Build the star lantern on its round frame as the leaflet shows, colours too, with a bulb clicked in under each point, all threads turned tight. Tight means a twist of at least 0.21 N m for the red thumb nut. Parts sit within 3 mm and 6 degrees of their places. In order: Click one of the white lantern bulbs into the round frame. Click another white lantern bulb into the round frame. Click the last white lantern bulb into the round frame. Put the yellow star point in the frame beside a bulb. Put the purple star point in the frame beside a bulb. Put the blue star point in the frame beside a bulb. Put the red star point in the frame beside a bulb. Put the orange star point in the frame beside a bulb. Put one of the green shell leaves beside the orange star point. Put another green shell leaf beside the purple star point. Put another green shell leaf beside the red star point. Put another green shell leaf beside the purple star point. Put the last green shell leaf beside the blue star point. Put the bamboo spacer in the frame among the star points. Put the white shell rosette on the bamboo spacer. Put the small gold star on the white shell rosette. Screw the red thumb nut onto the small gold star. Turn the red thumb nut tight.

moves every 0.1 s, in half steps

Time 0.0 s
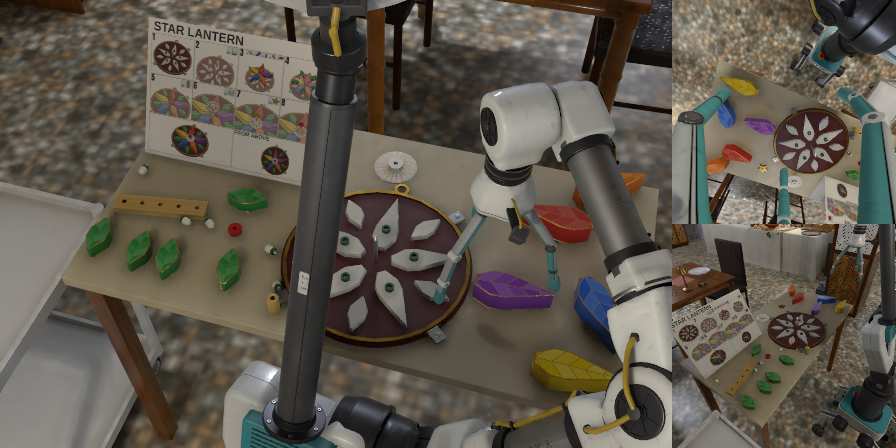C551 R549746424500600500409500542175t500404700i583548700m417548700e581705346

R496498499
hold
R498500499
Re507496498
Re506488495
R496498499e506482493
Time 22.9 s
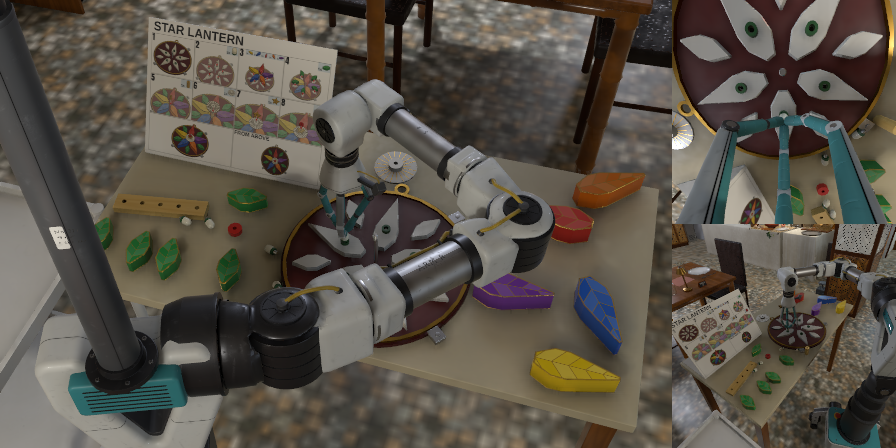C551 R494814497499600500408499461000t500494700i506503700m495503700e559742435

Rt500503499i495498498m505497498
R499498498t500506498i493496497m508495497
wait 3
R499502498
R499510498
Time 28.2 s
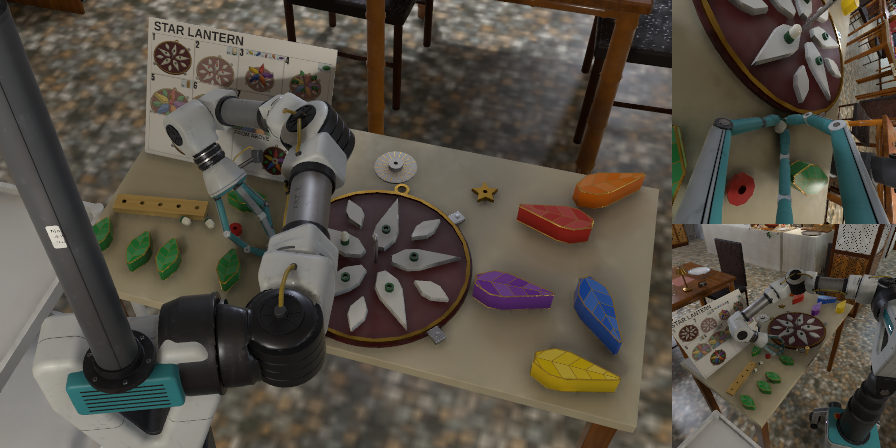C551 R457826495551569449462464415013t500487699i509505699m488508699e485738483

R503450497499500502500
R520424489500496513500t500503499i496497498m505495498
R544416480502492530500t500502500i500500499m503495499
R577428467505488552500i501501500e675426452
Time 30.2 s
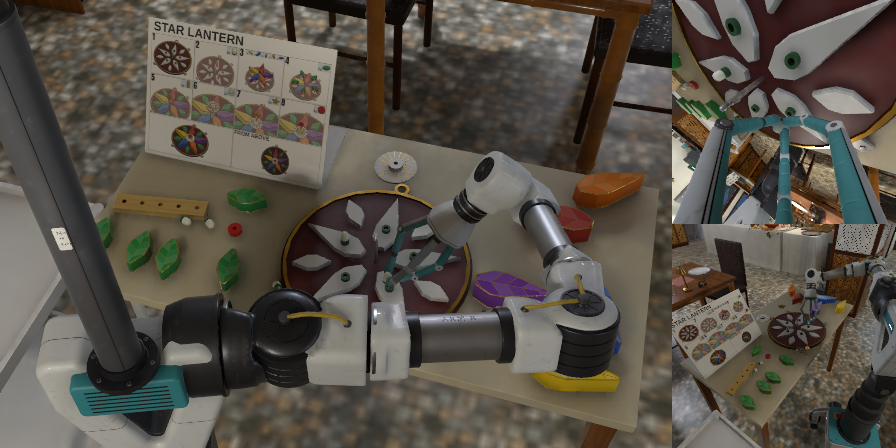C551 R517816468439578488543520412008t500487699i504502698m489508699e572739390

hold
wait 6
R496496499
hold
hold
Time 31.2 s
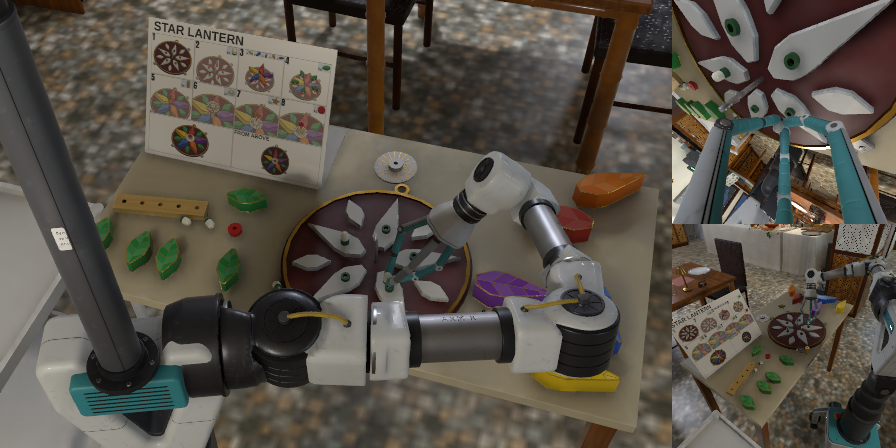C551 R517816468439578488544520412008t500487699i504502698m489508699e572739390

hold
R499500496512500502500
R502502492525500501500
R502506492525500501500t500504499m503495499
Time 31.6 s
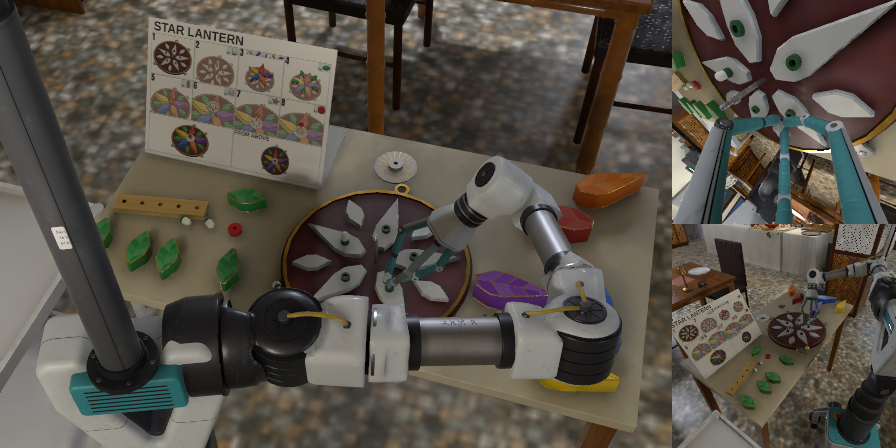C551 R517817468439579494544527414008t500487699i504502698m489508699e572739387

R500508494
R499512498
R498514499
R499514498
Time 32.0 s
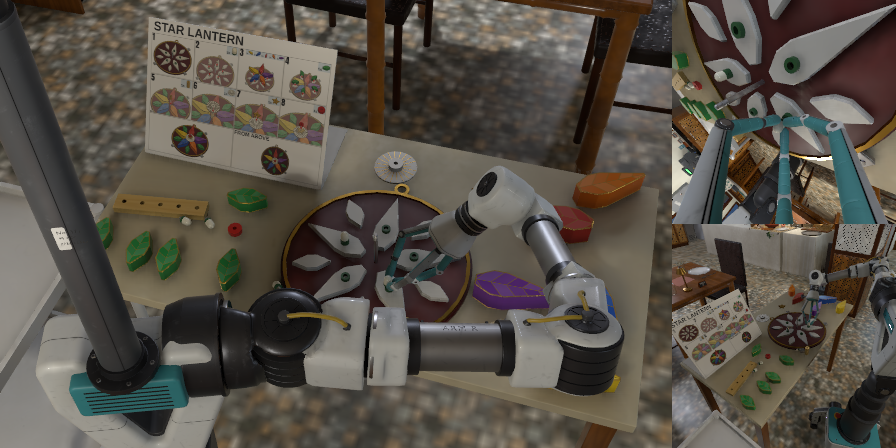C551 R517819468439579497543531415008t500487699i504502698m488508700e572739383

R499512498
hold
hold
Rt500502500i498499500m504499499
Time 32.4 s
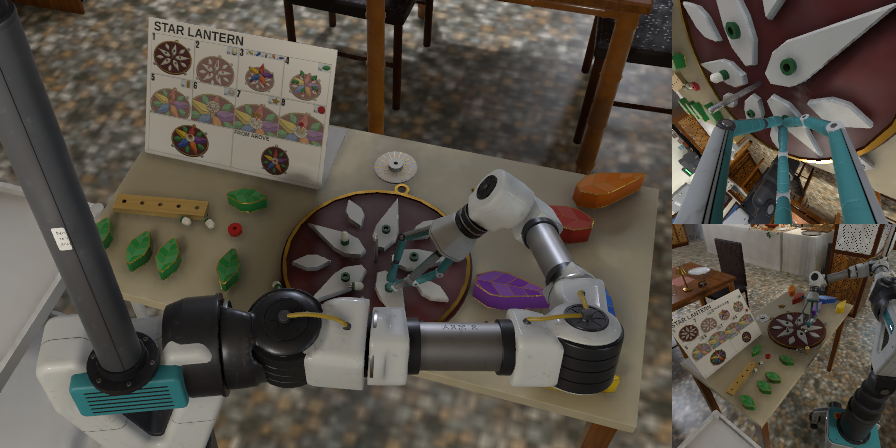C551 R518821468439579497543531415002t500491698i504502698m491503698e572739384

R497498497
Rt500502500
Rt500502499i497498499m503499499
Rt500503499m504499499
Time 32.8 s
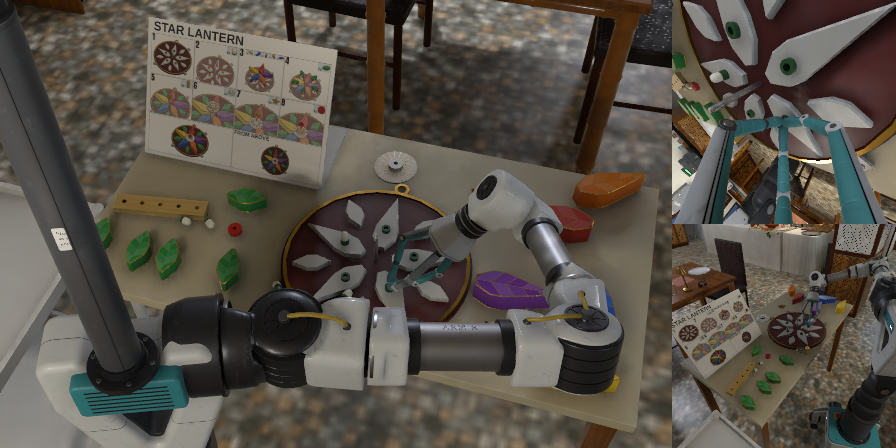C551 R518821468439579497543531415000t500492698i503502698m493503698e572739384

Rt500503499i496497499m505498499
Rt500502500i498498500m503500500
Rm503500499
Ri497498500
R499486498t500501500i499499500m502500499
R497462497t500493500i508504500m494504500
R487440496507498498500t500483501i518510501m485510501
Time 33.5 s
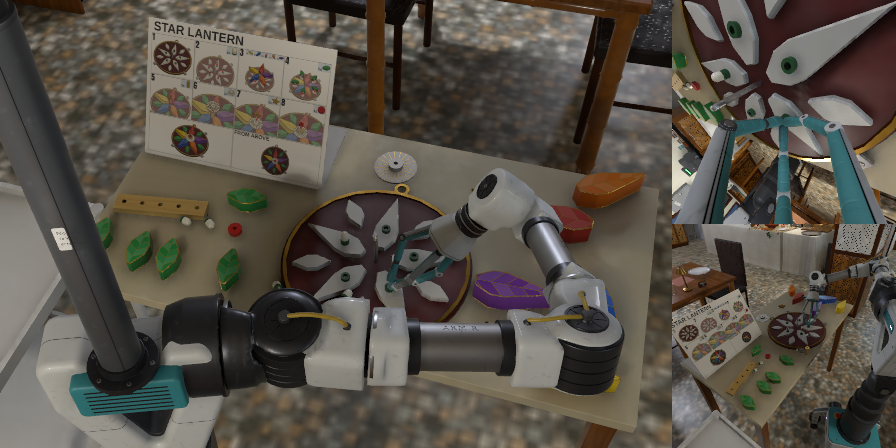C551 R518820468439579497543530415001t500492699i504502699m493503698e572739383

R467426492519494493500t500480501i520512501m482511501
R438438483538488484500t500487500
R407468476556480475500i506504500m495503500e491514424
R388496470566474470500e488518423
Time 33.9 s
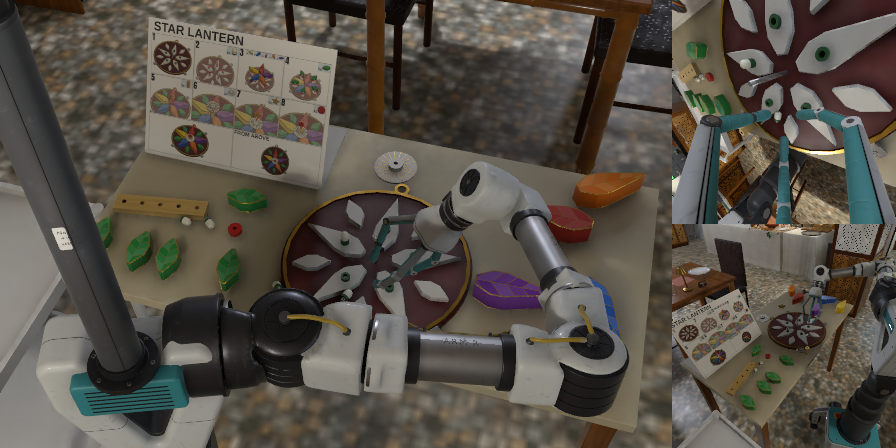C551 R510810467445583508551541424045t500471699i525514700m475515699e571740375

R383512471568472468500e487516433
R401520476556476473500e492506452
R434524484537484482500e495504474
R465524492519492491500
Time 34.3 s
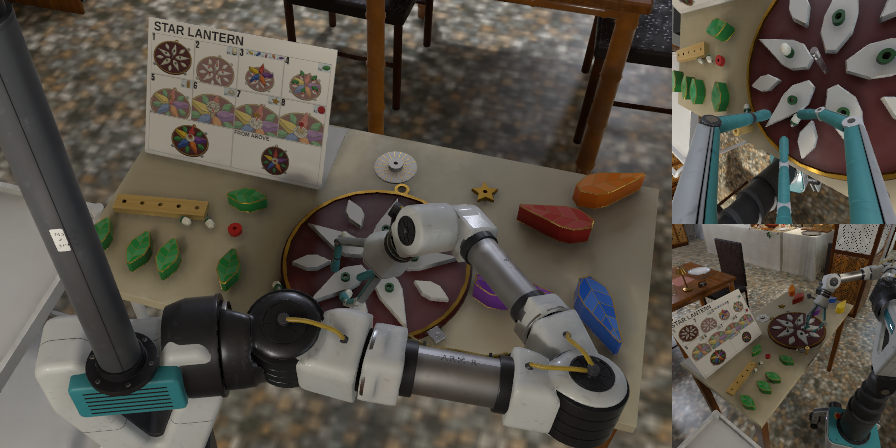C551 R494813464456585529568552448046t500471699i525515700m475515699e569741367

hold
R497508497
hold
hold
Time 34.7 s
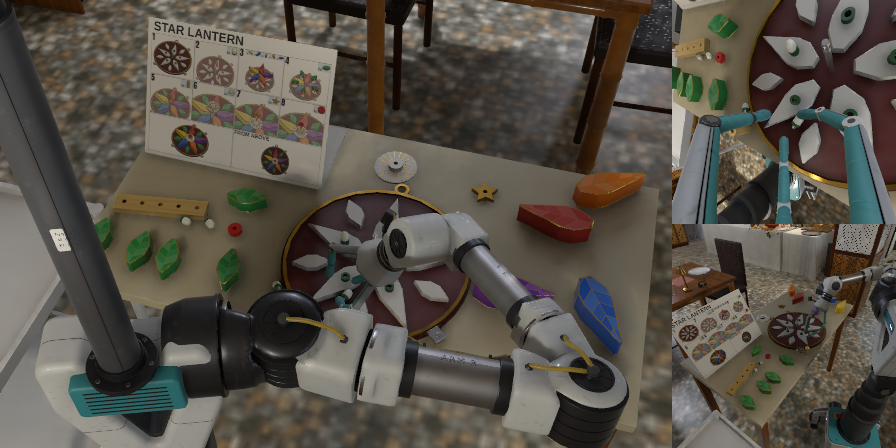C551 R493815464457585531569553451046t500471699i525515700m475515699e569741366

R498498499
hold
hold
R498518499
R498536499500502500500
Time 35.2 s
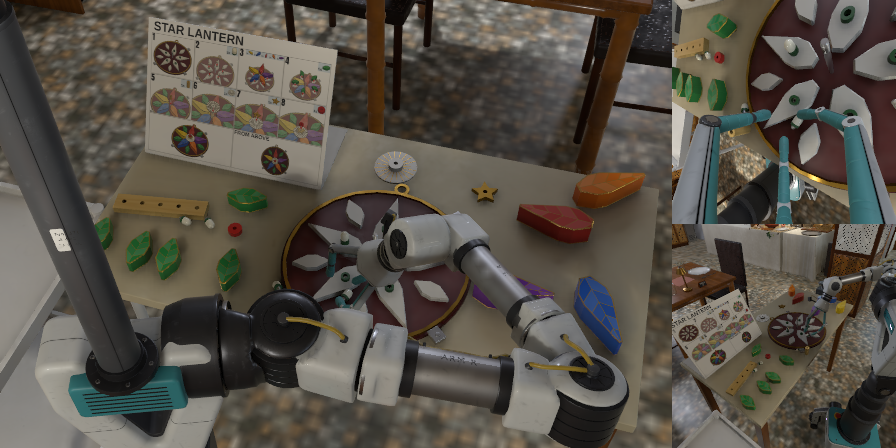C551 R493817465457585531569553450046t500471699i525515700m475515699e569741366

R498548499
R498544499
R499528498
R499514498
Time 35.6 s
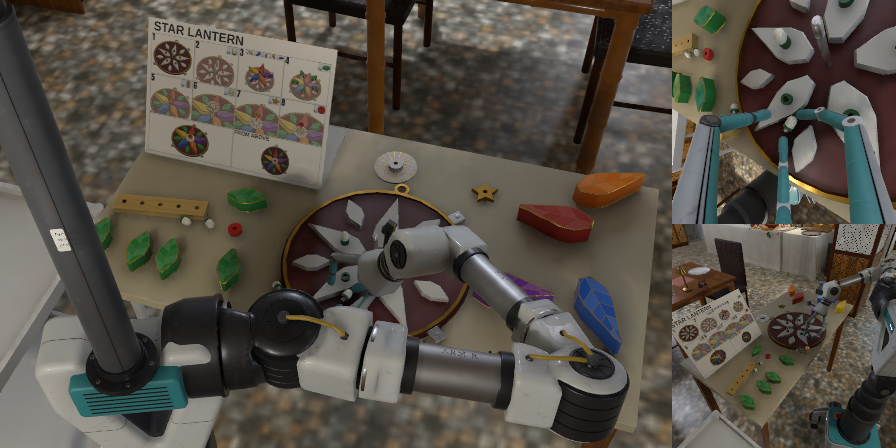C551 R493823465457585531568553450045t500471699i524514699m475513699e570741368

Rt500502500i499499500m502500500
Rt500504500i497499501m504500501
Rt500504500
Rt500504500i497500501m504500501
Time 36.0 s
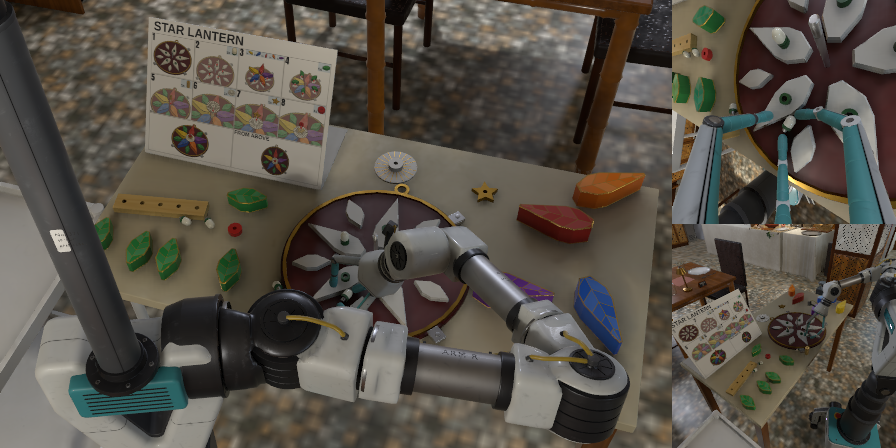C551 R494823465458585532568553450038t500475699i524512699m477510699e570741368

Rt500504500i496500501m505500500
Rt500504500i496500501m505500500
Rt500504500m505499500
Rt500504500i496500501m504499500
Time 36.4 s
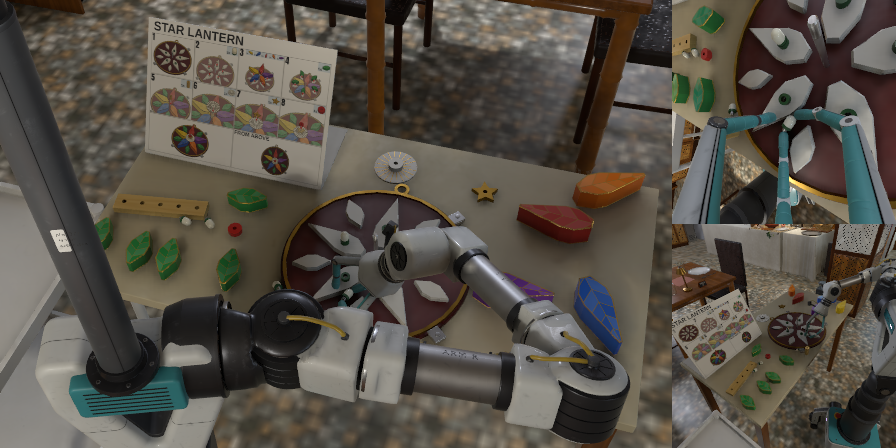C551 R494824465458585532568553450031t500480699i523511699m482509699e570741368

Rt500504500m504498500
Rt500504500i500502501m500501500
Rt500504500
Rt500504501
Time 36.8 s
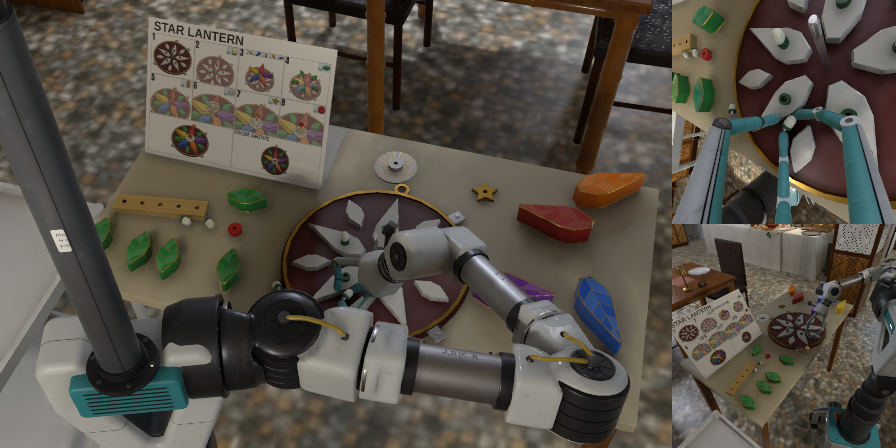C551 R494824465458585532568553450027t500485699i523511699m483509700e570741368

Rt500504500
Rt500505500i500502501
Rt500506500
Rt500505500
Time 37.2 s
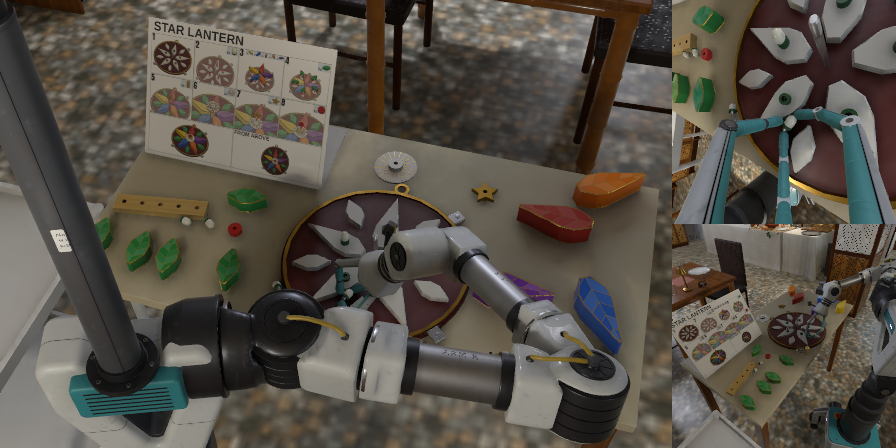C551 R494824465458585532568553450023t500492700i523512699m483509699e570741368

Rt500505500i500502501
Rt500502499i497500500m503499499
Rt500505498i493498499m508496498
Rt500504498
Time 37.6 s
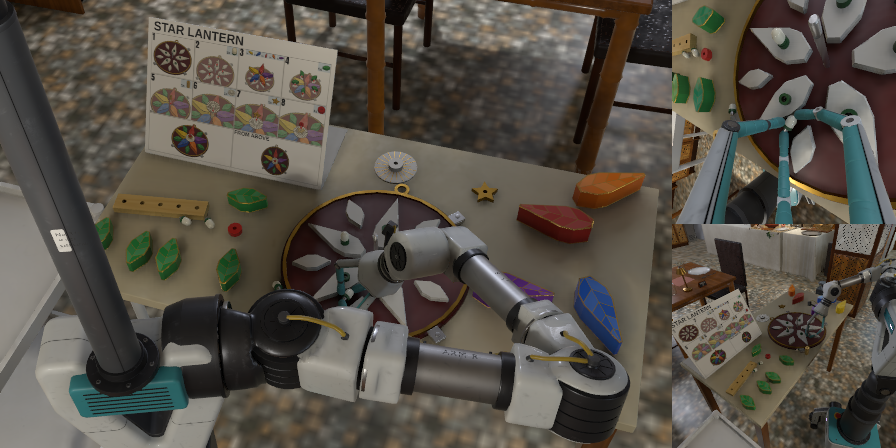C551 R494824465458585532568553450019t500495699i523511698m485509699e570741368

hold
Rm506497498
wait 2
R496474499500500500500
R494446500498502499500e496508486
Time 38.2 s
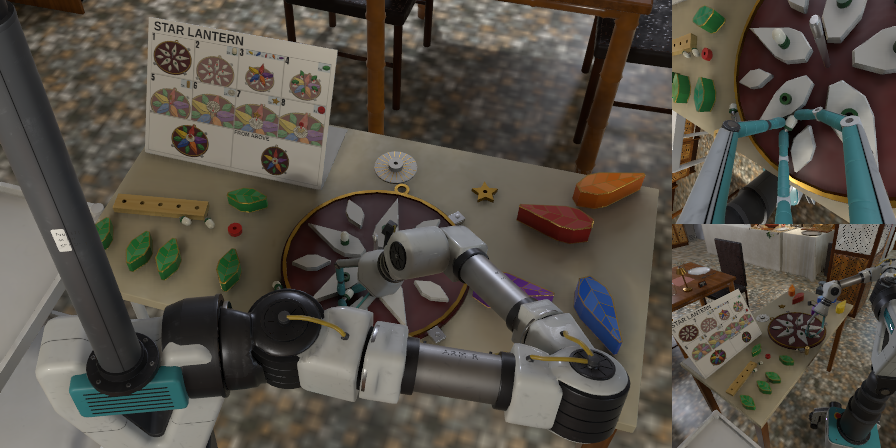C551 R494822465458585532568553450019t500496699i523512699m485508699e570741368

R482420511494510498500i492497499
R463418524486520498500i492496498m506498498
R436448547474536496500m506499498
R412482570462550495500i493496498
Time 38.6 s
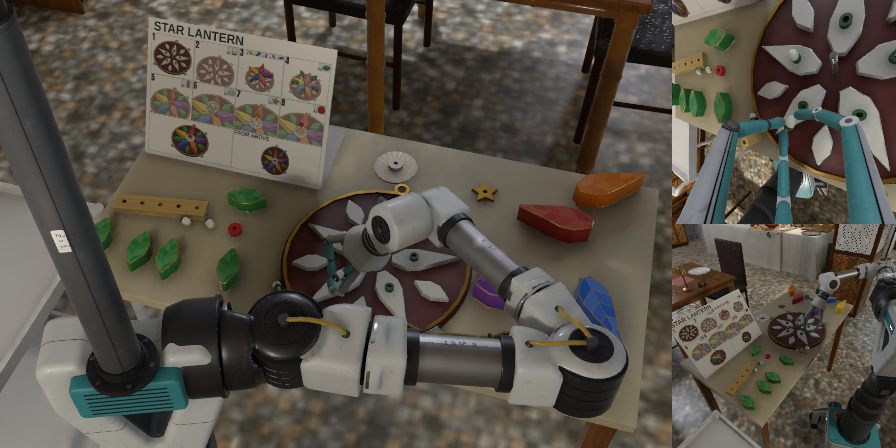C551 R489812468462587530564549440018t500496699i522511699m484508699e571740377

R394510583456562493500
R386522589455570489500t500502500i494498499m506499499
R381526591458576485500t500501500m505499499
R373528596460582482500e377490762
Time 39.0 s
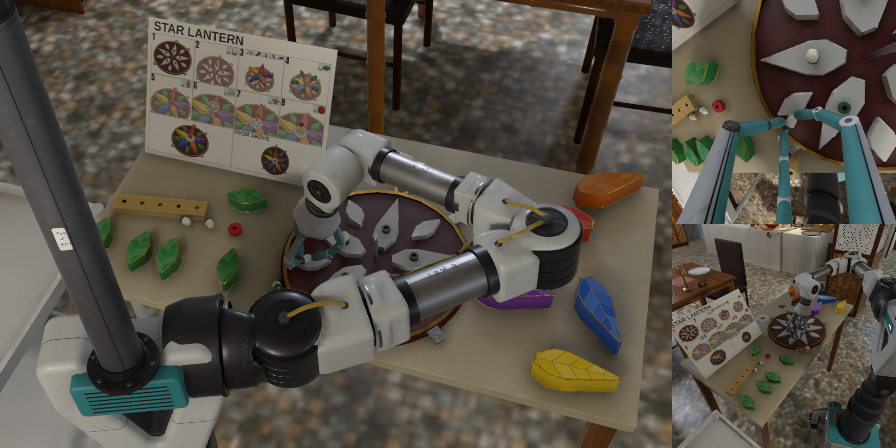C551 R471816484478596517533524409019t500496699i523511699m485509699e565734422

R366532600462586480500e348504741
R363534601465588477500
R372534591471582477500i494499498
R408532564480560482500m504498499
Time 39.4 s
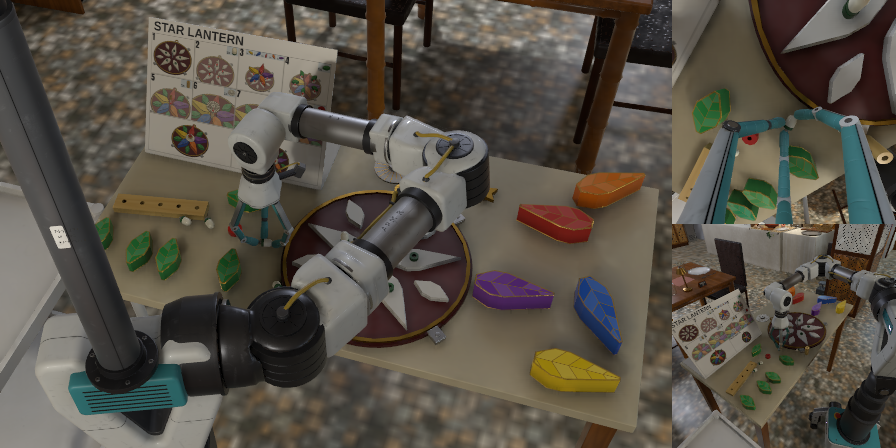C551 R451822500495600503488502401019t500496699i523511699m485509699e539734460

R446528534491534489500
R478524512497516495500i494498499
R493516504i494498499m505499499
R495510503
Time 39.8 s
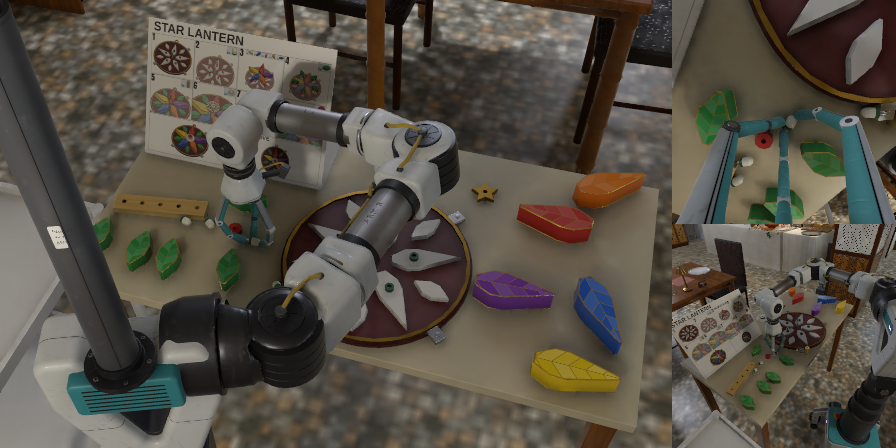C551 R447826503499600500477500403019t500496699i522511699m484509699e528736468

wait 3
Rt500501500i497499500m502500500
Rt500499500i501500500m499500500
Ri501501500
Rt500498500i501501500m499501500
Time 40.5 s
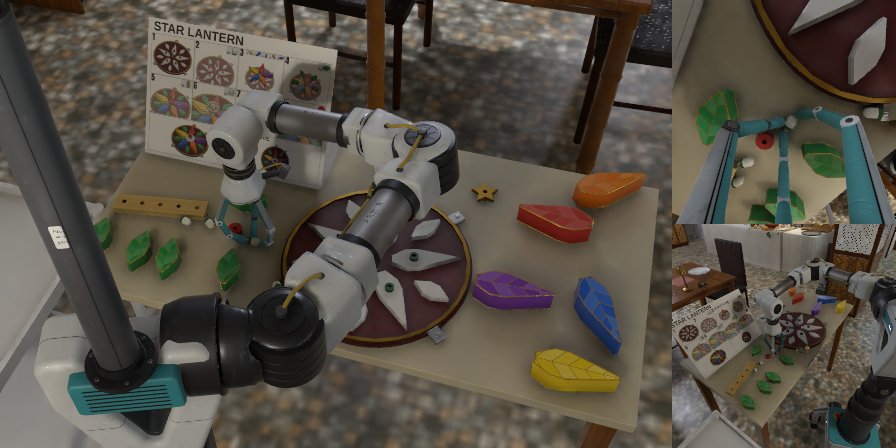C551 R447826503499600500477500403021t500495699i524512699m483509699e528737468

Rt500497500i502501500m498502500
Rt500496500i503502500m497502500
Rt500486500i507505500m492505500
Rt500480500i510507500m490506500
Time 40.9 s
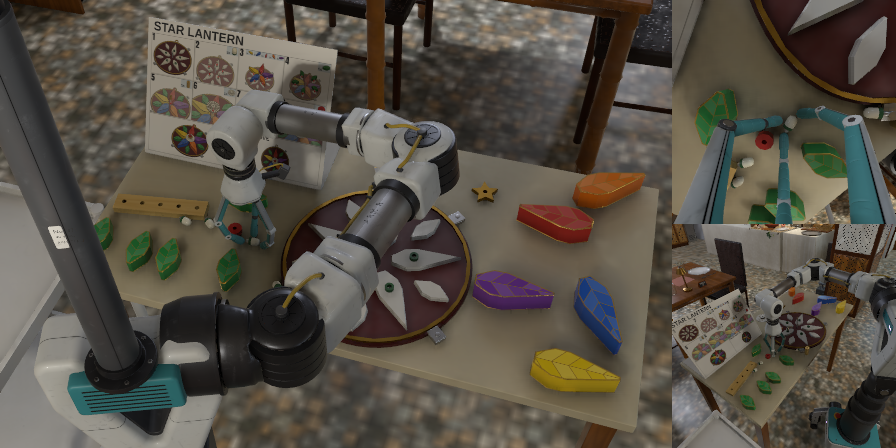C551 R447827503499600500477500403032t500488699i528514699m479512699e528737468

Rt500484500i506505500m493504500
R499496498i502502500m499501500
R499476498499496502500i498499500m502499500
R501446498501490504500i500500501m501500500
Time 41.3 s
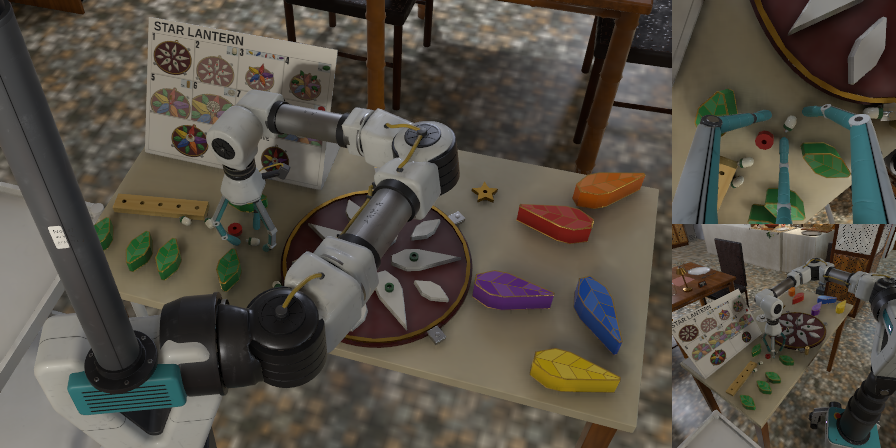C551 R447826503499600500478500403052t500472699i533519699m474515699e528736468

R502436499506468514500t500504500i495498500m504497500
R506450495513440527500t500508500i491495500m509495500
R511476491520416537500t500504500i489494500m509495500
R514492489527404544500t500504500i490494500m504498500e594532416
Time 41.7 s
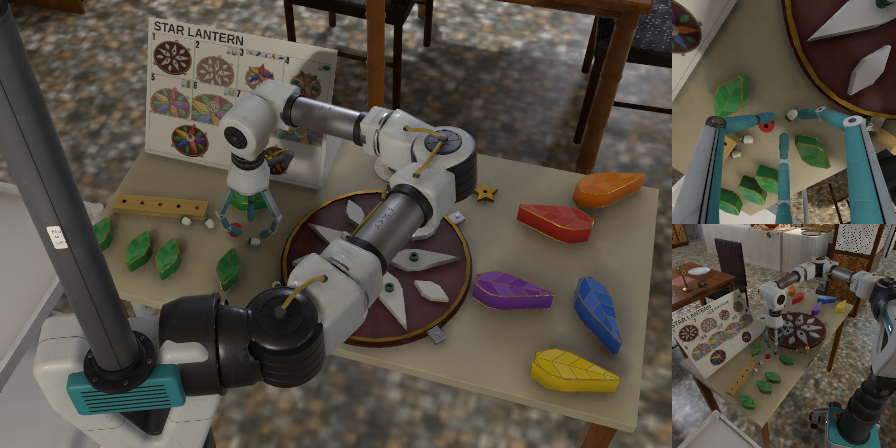C551 R447818503489599503498503400038t500478699i526515699m480512700e537736462

R514500489535402544500i499499500m502499500e595536405
R511502491544402542500t500515496i485491495m517490494e585536404
R511504491552404541500t500502500i497498500m501499500
R511504491557408540500i498499501
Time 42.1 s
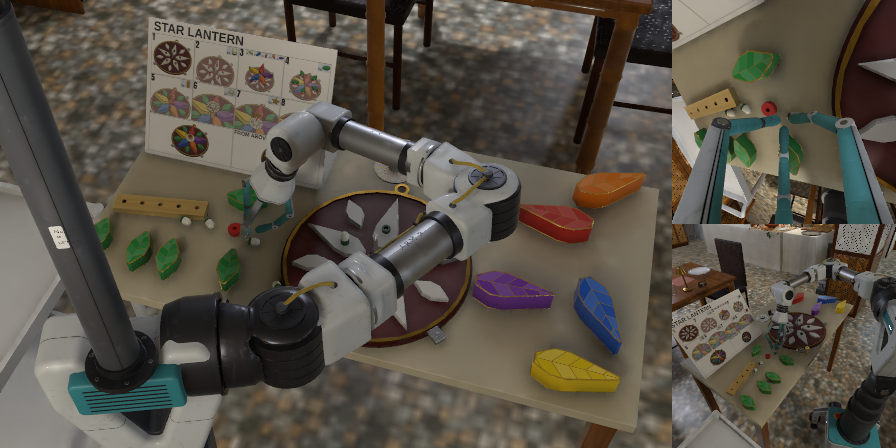C551 R447818502459591509552532421011t500488697i513507697m492505697e551741447

R511504491562414537500
R511504493564420536500
R508504494560434529500
R507504496549452523500
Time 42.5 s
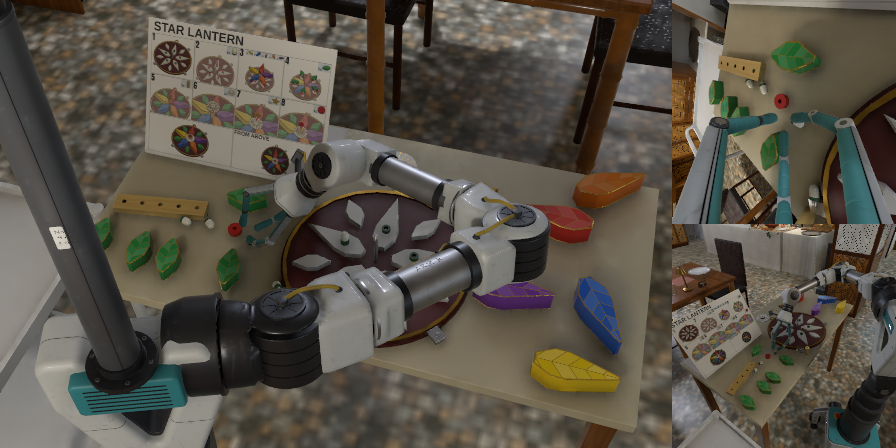C551 R448818501438578513569561461024t500482699i516509699m484509699e559748433

R503502497533470514500
hold
hold
R497498497
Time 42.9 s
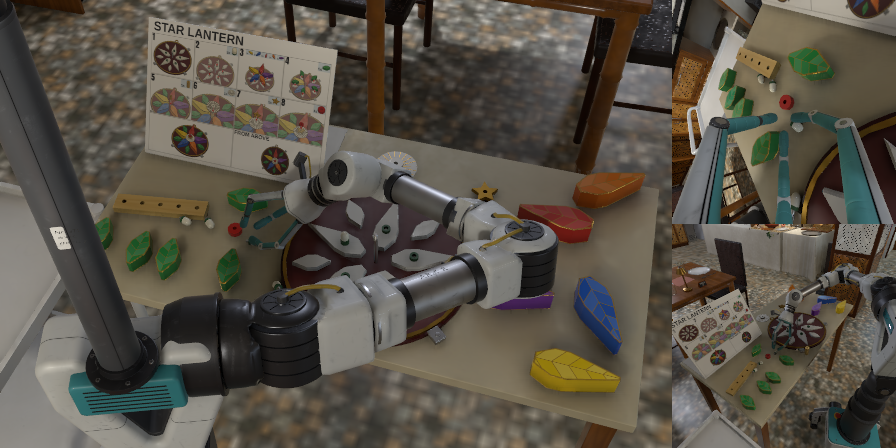C551 R448818501430570515568572485024t500482699i516509699m484509699e561750428

hold
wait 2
R497518497
R495536496
R495548496500502500500
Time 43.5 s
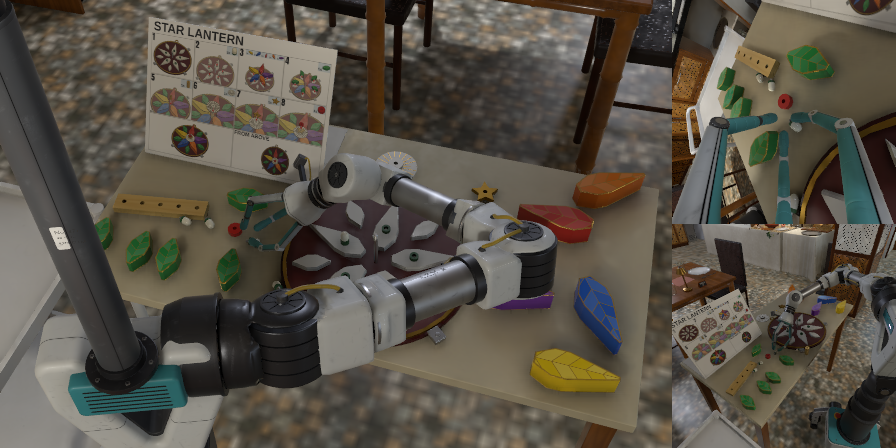C551 R448820501430570515568572485024t500482699i516509699m484509699e561751429

R497544497
R499528498
hold
R499504498
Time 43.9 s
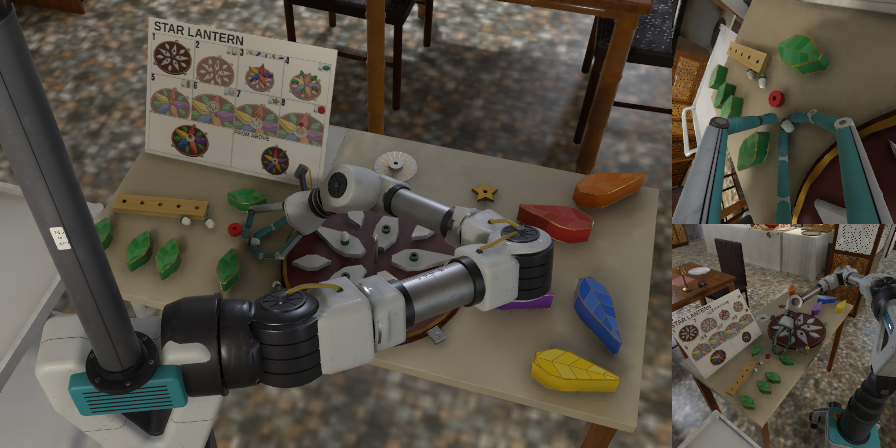C551 R448826501430569516568572485023t500482699i516508699m484508699e560753429

Rt500502500i498500500m502501500
Rt500504501i496500501m504500501
Ri496500501
Rt500505500i496500501m504500501
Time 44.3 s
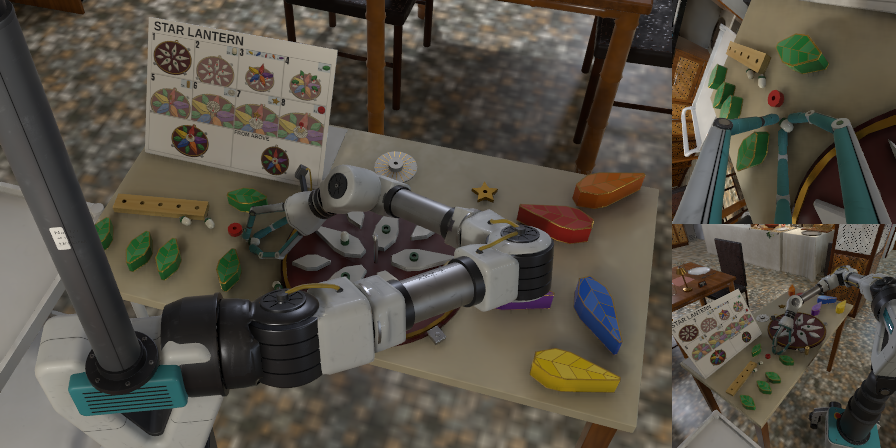C551 R448826501430569516568572485016t500485700i513506699m486505699e560753429

Rt500507499i500502500m501502500
hold
Rt500504498i494498498m507499498
Rt500505497i490496497m510496497
Rt500505498
Ri492497498m508497498
Rm508498498
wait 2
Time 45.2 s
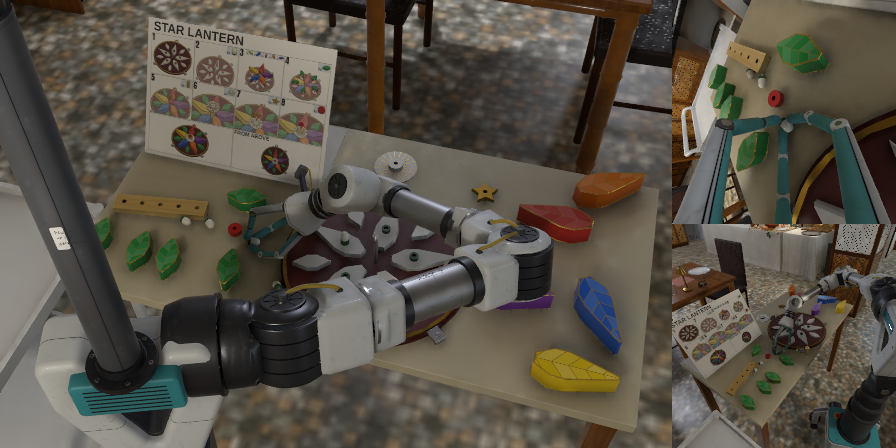C551 R448826501430569516568572485013t500488699i512505699m488505699e560753429

R499474498
R496446499
R496422499
R501414496498502499500t500502499i491497497m509497497
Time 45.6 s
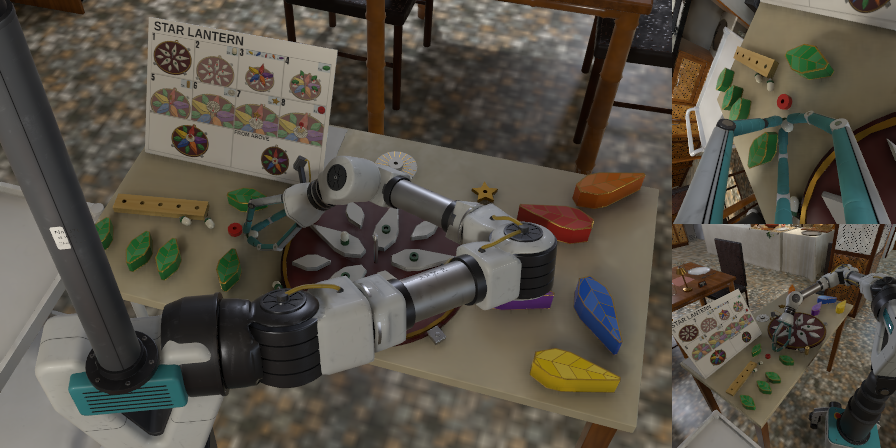C551 R448818501430569516568572485011t500490699i512505699m488505699e561751428

R516412490483512501500e513462483
R537416482466526502500i491498497
R564436469441544503500m508497497
R585458461422558502500
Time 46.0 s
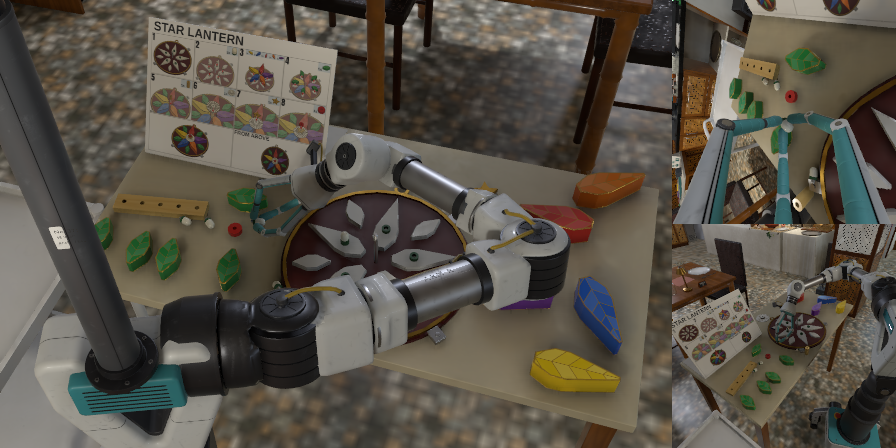C551 R453807498431571513564569466011t500490698i512506699m488505699e564744424

R599476455410568500500t500502500
R604484454404572498500m509498497
R606486453406576495500
R606486453405576490500
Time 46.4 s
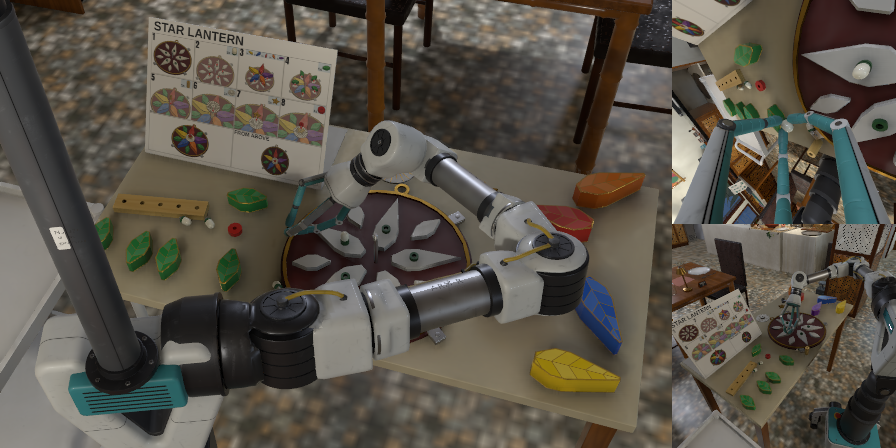C551 R472804489434575501535531411011t500490699i512506699m488505699e567740415

R606486453406578486500
R604486452407578483500i491498497
R604488452410578481500
R606488453411578477500
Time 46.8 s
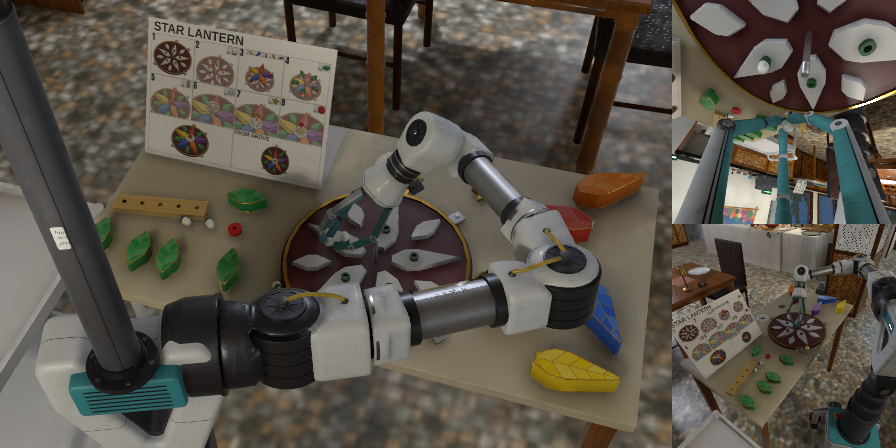C551 R490803481438578488492479403011t500490699i512506699m488505699e569738408

R604488452412580474500
R604488452413580470500
R602498453416578466500
R597514456422572466500
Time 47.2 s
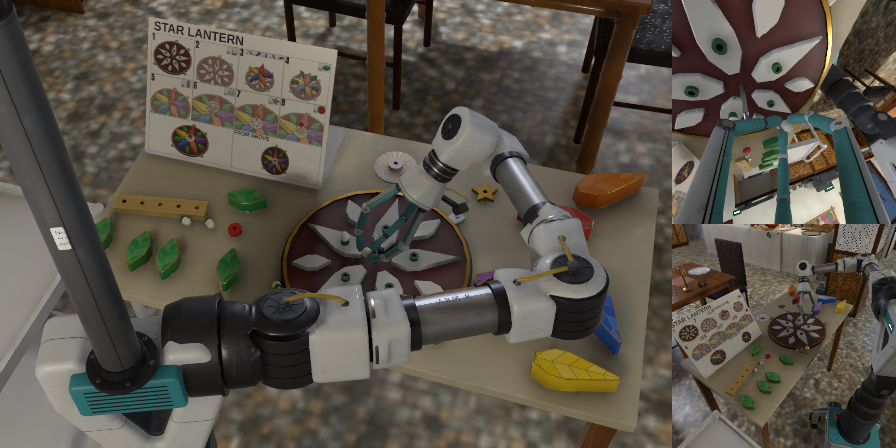C551 R506801473442579478452445431011t500490699i512506699m488505699e570736403

R572546467441554474500i491499497
R546572478462536482500m510499497
R521578487480518490500t500501500
R506564493
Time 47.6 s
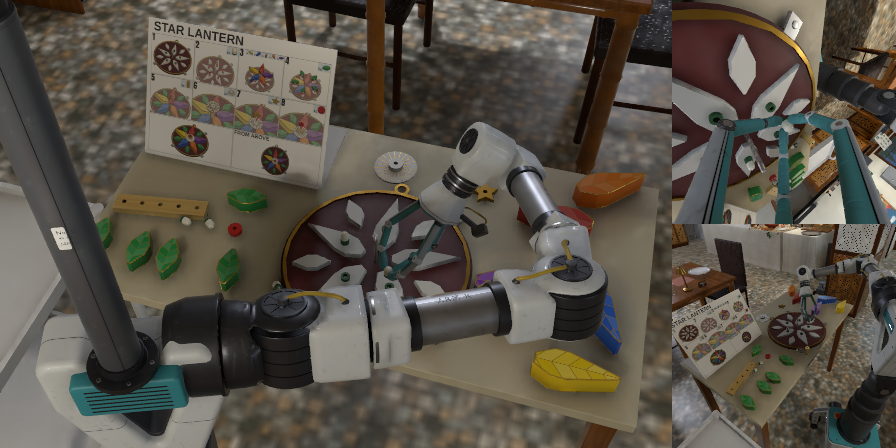C551 R516811468445578470431437463012t500490699i512506699m488506699e570737403

R499538498i490498497m509498497
hold
hold
R499498498
hold
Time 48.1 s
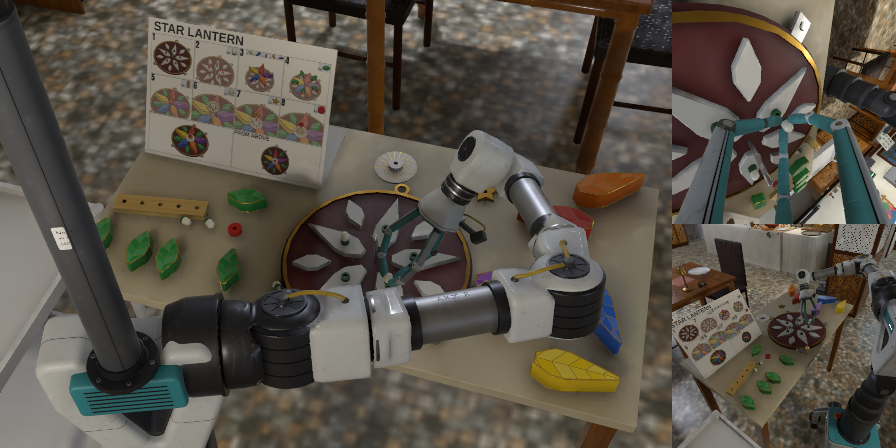C551 R516816468445578470430438464012t500490699i512506699m488506699e570738404

Rm510498497
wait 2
R499498498506500493500
R499500498509500490500
R499504498509500490500
